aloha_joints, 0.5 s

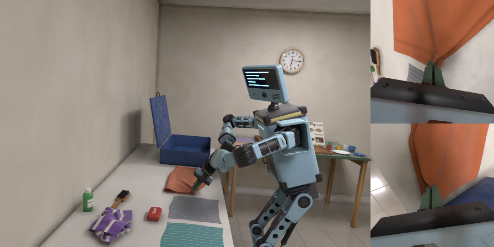R joints 105 46 -124 127 -154 68 14, 437 -207 33, 54 -1 -84, 84 1 54, 4. L joints 96 40 -107 105 37 -62 -4, 543 187 33, 54 0 -84, -84 -1 -54, 3. Torso joints 461. Base. Camera 529 1685 662, 6 -99 -16, -100 -7 6
[1.683, 0.697, -1.865, 1.839, 0.649, -1.082, -0.066, 0.03, 1.827, 0.795, -2.169, 2.213, -2.688, 1.180, 0.250, 0.03, 0.461, 0.000, 0.000, 0.000]

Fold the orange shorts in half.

[1.685, 0.701, -1.864, 1.850, 0.649, -1.088, -0.064, 0.24, 1.829, 0.799, -2.168, 2.223, -2.686, 1.186, 0.250, 0.23, 0.461, 0.000, 0.000, 0.000]
